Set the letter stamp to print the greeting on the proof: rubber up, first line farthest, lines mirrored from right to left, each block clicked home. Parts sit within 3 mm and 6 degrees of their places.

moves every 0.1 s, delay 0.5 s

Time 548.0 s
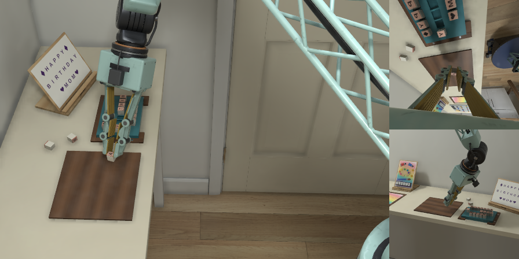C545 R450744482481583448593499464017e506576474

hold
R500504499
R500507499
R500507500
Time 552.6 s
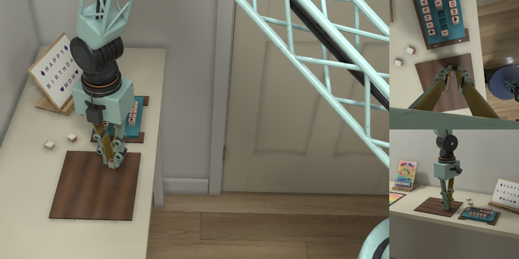C545 R449749479500600500594500466017e488558446

R500495541500489499500
R500502547500488500500
R499501548500487501500
R500500547501487501500
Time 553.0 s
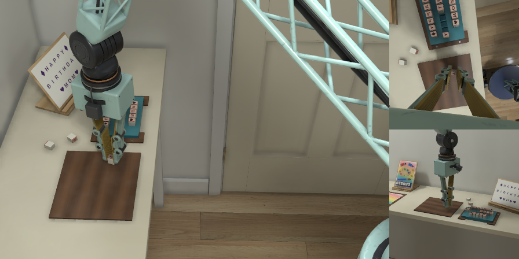C545 R449743481500600501595500468017e492553445

R500502545502488501500
R500503532502492501500
R500505517502496500500
R500507506
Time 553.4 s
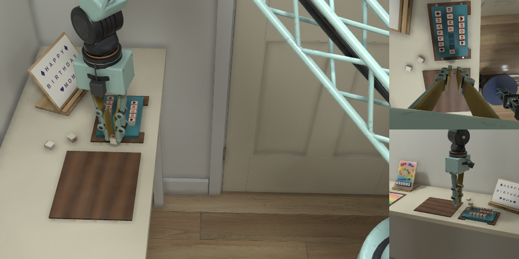C545 R448740496501600499598499481017e495557452

R500509501502499500500
R500509499
R500507499
R500504500
